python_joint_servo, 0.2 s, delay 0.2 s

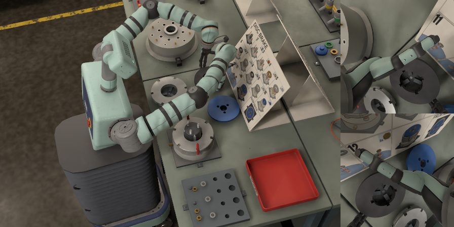R joints 113 18 -90 46 -94 110 -85, 562 72 950, -27 65 -71, -2 -74 -67, 81, tips 101 3 42, 18 101 98, 3 103 102. L joints 112 55 -98 80 -87 99 -76, 555 135 951, -14 -69 -71, 17 -72 67, 81, tips 101 -4 42, 17 -100 99, 2 -101 102. Torso joints 181. Base. Camera 66 -1219 2545, 12 58 -80, 95 -29 -7
right.servo_j([1.979, 0.318, -1.568, 0.810, -1.639, 1.927, -1.492])
right.gripper.move(0.081)
right.move_thumb(0.101, 0.003, 0.042)
right.move_index(0.018, 0.101, 0.098)
right.move_middle(0.003, 0.103, 0.102)
left.servo_j([1.960, 0.963, -1.712, 1.404, -1.513, 1.731, -1.333])
left.gripper.move(0.081)
left.move_thumb(0.101, -0.004, 0.042)
left.move_index(0.017, -0.100, 0.099)
left.move_middle(0.002, -0.101, 0.102)
torso.move(0.181)
base.move(0.000, 0.000, 0.000)

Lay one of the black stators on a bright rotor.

right.servo_j([2.031, 0.419, -1.535, 0.943, -1.614, 1.952, -1.456])
right.gripper.move(0.071)
right.move_thumb(0.100, 0.003, 0.043)
right.move_index(0.018, 0.084, 0.106)
right.move_middle(0.003, 0.086, 0.107)
left.servo_j([2.027, 0.965, -1.672, 1.431, -1.485, 1.781, -1.286])
left.gripper.move(0.069)
left.move_index(0.017, -0.085, 0.106)
left.move_middle(0.003, -0.085, 0.107)
